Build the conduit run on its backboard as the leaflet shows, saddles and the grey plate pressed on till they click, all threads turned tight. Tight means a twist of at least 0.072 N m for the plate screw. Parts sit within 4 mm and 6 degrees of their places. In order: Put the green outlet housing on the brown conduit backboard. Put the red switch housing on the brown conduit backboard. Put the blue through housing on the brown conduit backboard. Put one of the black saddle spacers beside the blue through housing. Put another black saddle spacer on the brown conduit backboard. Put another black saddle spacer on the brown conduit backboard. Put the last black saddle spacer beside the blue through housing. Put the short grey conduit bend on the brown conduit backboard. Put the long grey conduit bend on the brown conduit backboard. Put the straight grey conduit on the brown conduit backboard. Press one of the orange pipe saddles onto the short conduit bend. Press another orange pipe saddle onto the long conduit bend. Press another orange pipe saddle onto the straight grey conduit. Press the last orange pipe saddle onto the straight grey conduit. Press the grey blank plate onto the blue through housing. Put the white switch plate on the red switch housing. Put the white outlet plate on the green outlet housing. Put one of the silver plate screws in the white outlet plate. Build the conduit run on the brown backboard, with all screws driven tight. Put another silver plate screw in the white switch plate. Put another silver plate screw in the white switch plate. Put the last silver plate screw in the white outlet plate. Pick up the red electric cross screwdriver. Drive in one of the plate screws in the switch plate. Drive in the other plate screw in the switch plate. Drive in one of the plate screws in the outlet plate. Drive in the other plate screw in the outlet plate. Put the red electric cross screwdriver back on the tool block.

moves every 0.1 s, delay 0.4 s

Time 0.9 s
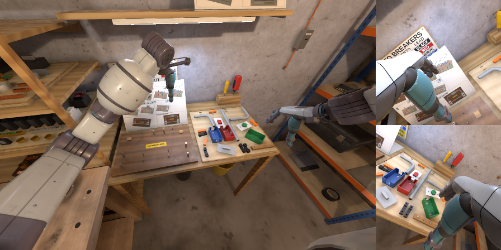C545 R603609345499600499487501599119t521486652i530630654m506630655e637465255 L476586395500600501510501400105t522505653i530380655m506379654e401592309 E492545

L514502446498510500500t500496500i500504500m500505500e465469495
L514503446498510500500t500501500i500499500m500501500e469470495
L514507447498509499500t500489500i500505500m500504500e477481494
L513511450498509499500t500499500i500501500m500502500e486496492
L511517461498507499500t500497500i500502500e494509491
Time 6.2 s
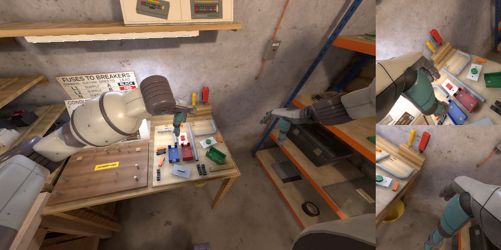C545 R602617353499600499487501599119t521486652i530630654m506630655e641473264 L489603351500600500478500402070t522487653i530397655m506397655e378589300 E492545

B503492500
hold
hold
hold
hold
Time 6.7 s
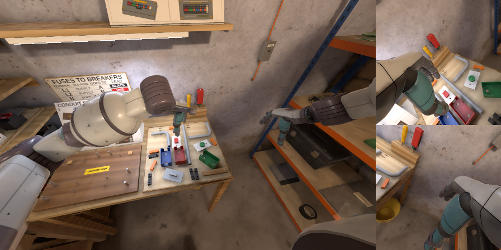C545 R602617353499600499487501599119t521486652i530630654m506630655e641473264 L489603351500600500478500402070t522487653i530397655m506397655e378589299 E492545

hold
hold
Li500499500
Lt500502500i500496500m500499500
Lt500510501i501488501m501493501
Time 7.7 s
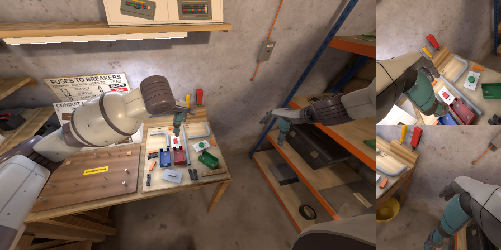C545 R602617353499600499487501599119t521486652i530630654m506630655e641473264 L489603351500600500478500402076t521490654i530392655m506395655e378589300 E492545

hold
hold
hold
hold
hold
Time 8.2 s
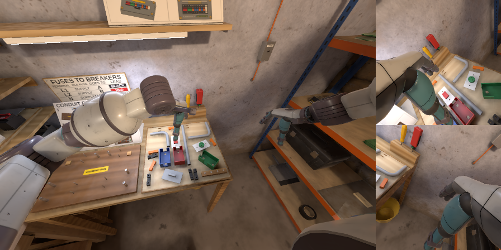C545 R602617353499600499487501599119t521486652i530630654m506630655e641473264 L489603351500600500478500402119t521514652i534371654m509370655e378589300 E492545

hold
L508508498500502500500t500494502i500501501m500501500
L517517497500505500500t500490502i500505501m500504500
L527529495500509500500t500487501i500508500m500508500
L534534494500513500500t500488500i500510500m500510500
L538539492500515500500t500490500i500510500m500511500
L538540493500516499500t500491500i500510500m500511500e516519500
L538542493501516499500t500494500i500510500m500511500e515518499
L536543493501516499500t500495500i500510500m500511500
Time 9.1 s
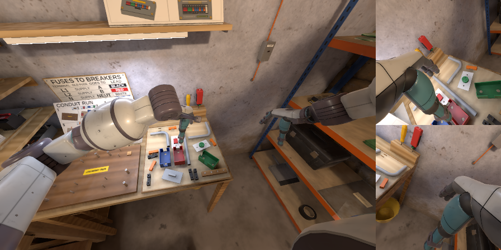C545 R602617353500600499487501599119t521486652i530630654m506630655e641473264 L497611349500600500470500405104t522502654i534379655m509376655e381593300 E492545

L532544493500516499500t500496500i500504500m500505500
L527543494500514499500i500503500m500505500
L518537496500510499500t500497500
L510526498i500502500
L503514500500502499500t500486499i500508500m500507499
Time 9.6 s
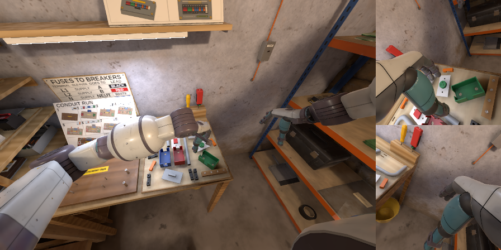C545 R602617353500600499487501599119t521486652i530630654m506630655e641473264 L515631346499600500445499417076t522491654i534395655m509393655e390602300 E492545

Lt499500500i500501500m500501500
Lt500502500m500499500
Li500496500
hold
L500504500t500501500
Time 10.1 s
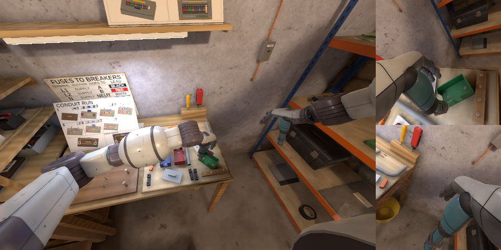C545 R602617353499600499487501599119t521486652i530630654m506630655e641473264 L522645344499600500435499424061t522482653i533400655m509400654e394609298 E492545

L499511500e497502496
L499518499e497505494
L499521500e497507493
L500522499e499509493
L500518500
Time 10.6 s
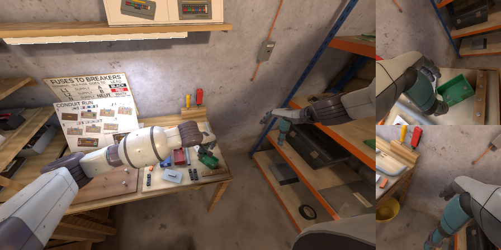C545 R602617353499600499487501599119t521486652i530630654m506630655e641473264 L522646344500600500435500424069t522487653i534397655m509397654e394609298 E492545

L500511500501500499500
L500505500
hold
L500500500
hold
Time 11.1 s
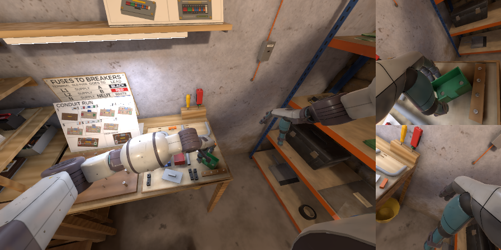C545 R602617353499600499487501599119t521486652i530630654m506630655e641473264 L522656344500600500435500424069t521487653i534397655m509397654e394613295 E492545

Lt500498500i500501500m500502500
Lt500495500i500505500m500505500
Lt500491500i500508500m500508500
Lt500489500i500510500m500510500
Lt500489500i500511500m500510500
Lt500495499i500502499m500502499
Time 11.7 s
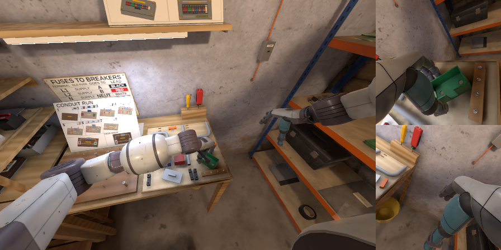C545 R602618353499600499487501599119t521486652i530630654m506630655e641473264 L522657344501600500435501424068t522486653i534397655m509398654e393614294 E492545

Lt501479496i499509498m500508497
Lt503463490i498516496m500515494
Lt504460488i498519496m499518494
Lt504458488i498523496m499522494
Li498523495
hold
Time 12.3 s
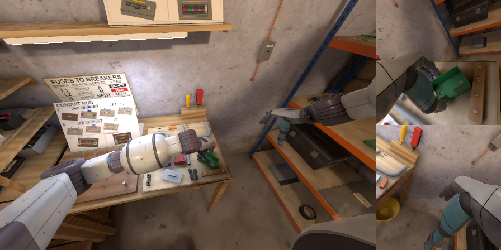C545 R602618353499600499487501599119t521486652i530630654m506630655e641473264 L522657344500600500435501424052t521478653i534406654m509405654e393613294 E492545

hold
L500489500
L498477500
L491466499500502500500
L480466495500504500500
L464472492500507500500e463474493
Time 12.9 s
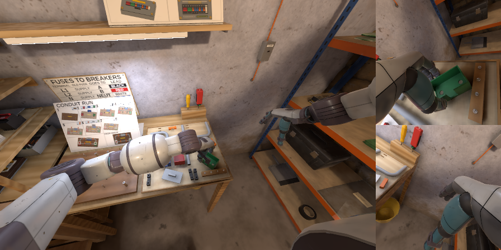C545 R602617353499600499487501599119t521486652i530630654m506630655e641473264 L522657344500600500435501424051t522478653i533406655m509406654e393613294 E492545

L450481489499510500500
L442489487499512500500
L441495486499512500500
L441499486499512500500
L442500487499511500500e451470461
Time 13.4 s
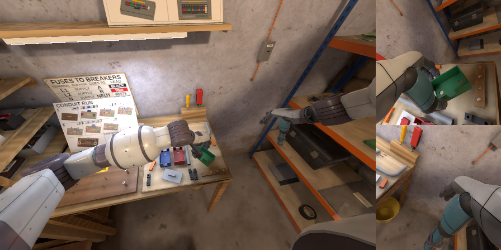C545 R602618353499600499487501599119t521486652i530630654m506630655e641473264 L511642342500600501430501429051t522478653i533406655m509406654e385606294 E492545

L442500487499511500500
L441500487499512500500
L441501487499512500500
L441501487499512500500
L441501487499511500500
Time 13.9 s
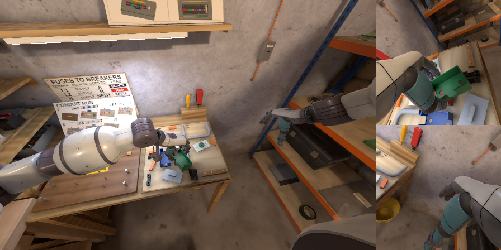C545 R602617353499600499487501599119t521486652i530630654m506630655e641473264 L483640335500600501417501444051t522478653i533406655m509406654e358592277 E492545

L441500487499511500500
L441501487499512500500
L441501487499512500500
L442503487499510500500e486476465
L445504488499509501500
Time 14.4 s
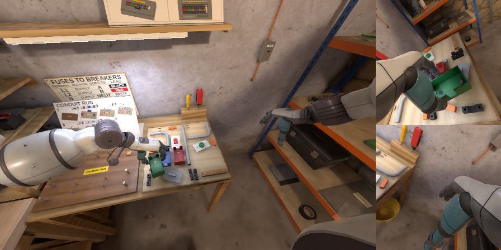C545 R602617353499600499487501599119t521486652i530630654m506630655e641473264 L453640329500600501407501462051t522478653i533406655m509406654e340578255 E492545

L457505490499506501500
L470506493
L485505497499501500500
L494503500
hold
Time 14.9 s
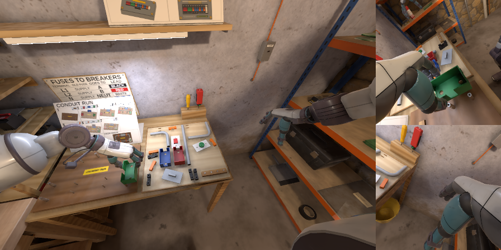C545 R602617353499600499487501599119t521486652i530630654m506630655e641473264 L425640322500600501402501480051t522478653i533406655m509406654e331566235 E492545

L500500500499500501500
hold
hold
L500501500
L500503499
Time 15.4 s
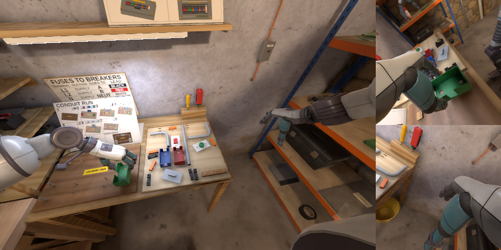C545 R602617353499600499487501599119t521486652i530630654m506630655e641473264 L420642321501600500402501481051t522478653i533406655m509406654e330564231 E492545

L500505499499501500500
L499506499
L500506500
L500506500
L500506500
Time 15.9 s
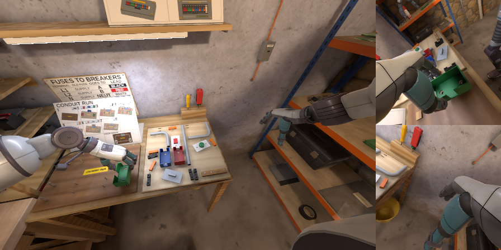C545 R602617353499600499487501599119t521486652i530630654m506630655e641473264 L420643321500600500402500481051t522478653i533406655m509406654e330565231 E492545

L500506500
L500506500
L500506500
L500506500
L500506500
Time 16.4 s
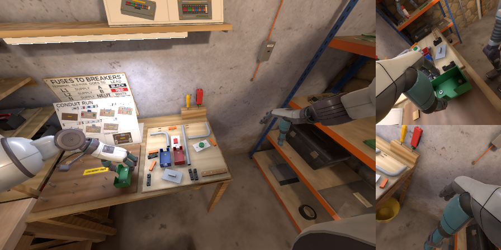C545 R602617353499600499487501599119t521486652i530630654m506630655e641473264 L420646321500600499402500482051t522478653i533406654m509406654e330566232 E492545

L500507500
L500507499
L500508499
L500506500
L500505500
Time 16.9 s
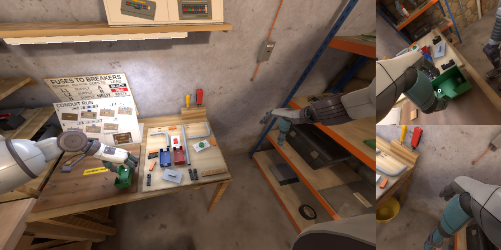C545 R602617353499600499487501599119t521486652i530630654m506630655e641473264 L420649321500600499402500482051t522478653i533407654m509406655e331567232 E492545

L500505500
L499506500
L499506500
L500505500
hold
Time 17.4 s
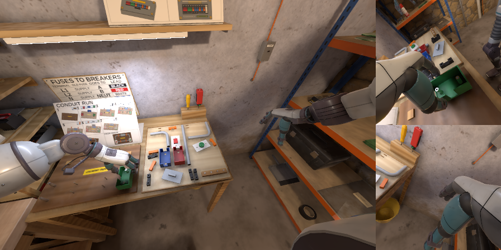C545 R602617353499600499487501599119t521486652i530630654m506630655e641473264 L420652321500600499402500482051t522478653i533406654m509406655e331568232 E492545

hold
Lt501478496i499511499m500511498
Lt501500500i500501500m500501500
Lt500501500i500499500m500499500
hold
Lt500499500i500499500m500499500
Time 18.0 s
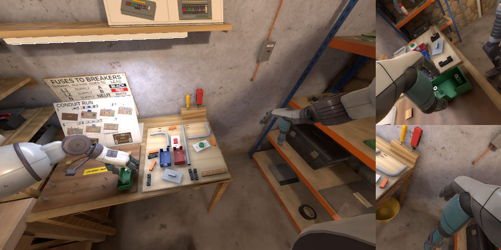C545 R602617353499600499487501599119t521486652i530630654m506630655e641473265 L420654321500600499402500482051t522478653i533406655m509406654e331569233 E492545

Lt500500499i500499500m500499500
Lt500504500i500495500m500495500
Lt500508500i500491500m500491500
Lt499510500i500489500m500490500
Lt499509500i500489500m500490500
Lt500509500i500490500m500490500
Lt500509500i500490500m500490500
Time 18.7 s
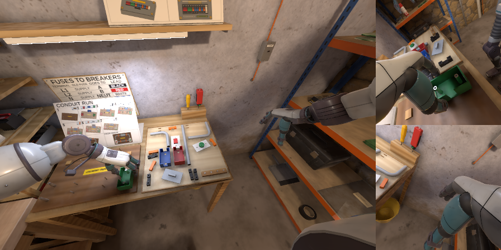C545 R602617353499600499487501599119t521486652i530630654m506630655e641473264 L420654321500600499402500482058t522482653i533403655m509403655e331569233 E492545

Lt500510500i500490500m500489500
Lt500511500i500490500m500489500
Lt500509500i500493500m500491500
Lm500496500
hold
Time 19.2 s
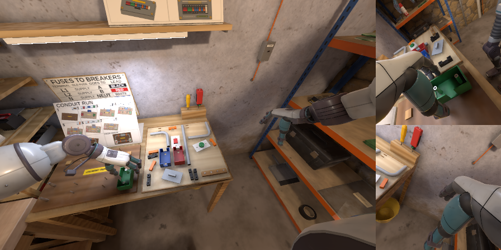C545 R602617353499600499487501599119t521486652i530630654m506630655e641473264 L420654321500600499402500482089t521496653i534386655m509387655e331569233 E492545

Li500501500
L500494500
L500483500
L504475502500497500500
L511473504500493500500
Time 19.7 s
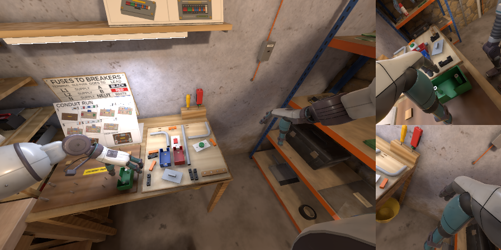C545 R602617353499600499487501599119t521486652i530630654m506630655e641473264 L420654321500600499402500482112t521508653i534375655m509375655e331569233 E492545

L519478507500488500500
L524485510500484500500e501498508
L528493511500481500500e502501511
L529495512501480500500
L528497511501479500500
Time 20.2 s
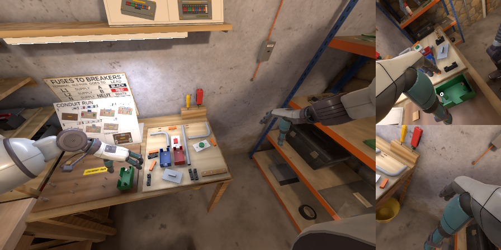C545 R602617353499600499487501599119t521486652i530630654m506630655e641473265 L422644322500600499403500476112t521508653i534376655m509375655e331567232 E492545

L528498511501479500500
L529499511501480500500
L529499512501480500500
L529500512501480500500
L529500512501479500500
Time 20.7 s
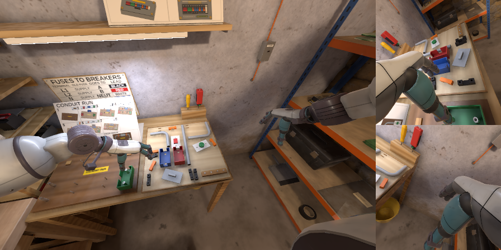C545 R602618353500600499487501599119t521486652i530630654m506630655e641473264 L436641327500600499417499445112t521508653i534376655m509375655e332568238 E492545

L529501511501479501500
L529501511501480501500
L529500511501480501500
L529501511501480501500e527529533
L529501511501479501500e530529534
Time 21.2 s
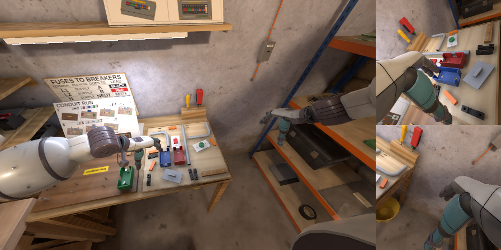C545 R602617353500600499487501599119t521486652i530630654m506630655e641473265 L451641333501600499441499419112t521508653i534376655m509375655e338578249 E492545

L529501511501479501500e534529535
L529501512501480501500
L529503512501480501500
L529504511500480502500
L529505511500480502500
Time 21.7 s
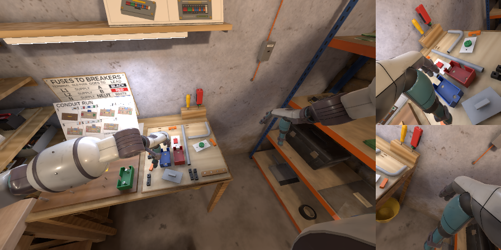C545 R602617353500600499487501599119t521486652i530630654m506630655e641473264 L465641338501600500473500404112t521508653i534376655m509375655e350593264 E492545

L527506511500484502500e542521528
L523510509500489501500e533515520
L516510506500494501500
hold
hold
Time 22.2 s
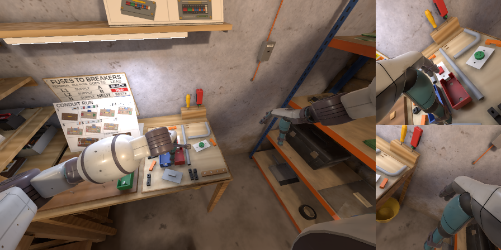C545 R602617353500600499487501599119t521486652i530630654m506630655e641473264 L479642344501600500508500400112t521508653i534376655m509375655e371607280 E492545

hold
L500500500
L501502500
L500507500
L500514500
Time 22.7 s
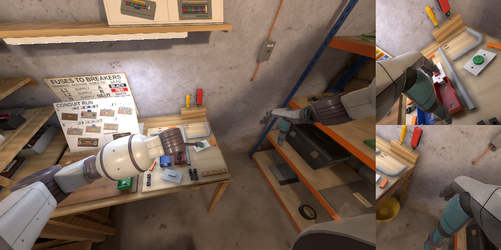C545 R602617353500600499487501599119t521486652i530630654m506630655e641473264 L485645346500600500516500401112t521508653i534376655m509375655e380612286 E492545

L499520500
L500522500
L500520500
L500515500e499503496
L500509500e498500498
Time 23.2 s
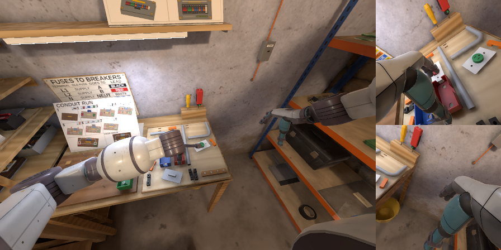C545 R602617353499600499487501599119t521486652i530630654m506630655e641473264 L485649346500600500515500401112t521508653i534376655m509375655e380613285 E492545

hold
hold
hold
Lt500497500i500503500m500503500
Lt500493500i500506500m500506500
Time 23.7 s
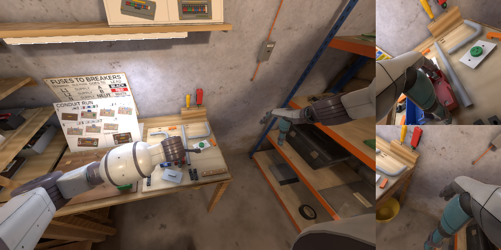C545 R602617353499600499487501599119t521486652i530630654m506630655e641473264 L485656347500600500515500401112t521508653i534376655m509375655e380615282 E492545

Lt500491500i500509500m500509500
Lt500490500i500510500m500510500
Lt500494500i500500499m500504500
Lt500485502i500505501m500504500
Lt501468500i499513501m500512499
Lt502456497i499522501m500520498
Lt502458497
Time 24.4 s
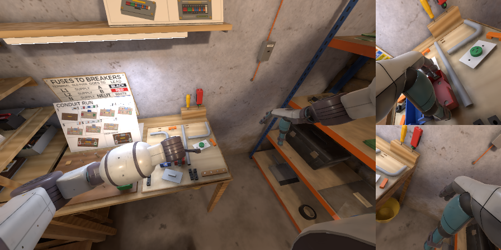C545 R602617353499600499487501599119t521486652i530630654m506630655e641473264 L485656347500600500515500401096t521501653i534384655m509384655e380615282 E492545

Lt502457496i498524501m499523498
hold
Lt503457496
hold
L500498500
L500488500
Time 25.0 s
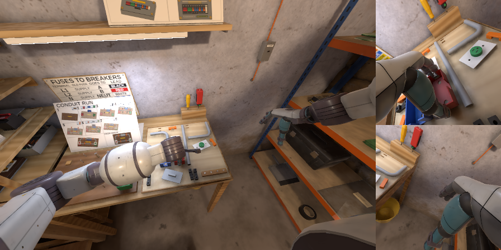C545 R602617353499600499487501599119t521486652i530630654m506630655e641473264 L485656347500600500515500401093t521497654i534384655m509383655e380615282 E492545

L498477500
L490467497
L479465493e481483498
L463471488500499500500e466479485
L450481484e455477471
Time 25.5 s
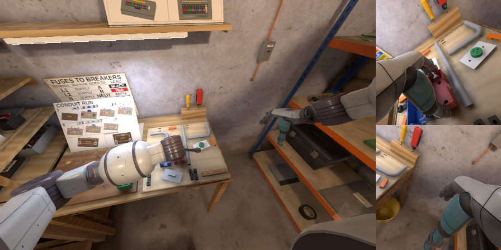C545 R602617353499600499487501599119t521486652i530630654m506630655e641473264 L485653346500600500515500401093t522497654i533384655m509384655e380615282 E492545

L443491481e450477460
L442496480e450475454
L443499480e452472450
L443499481e454468447
L443500481e458464445
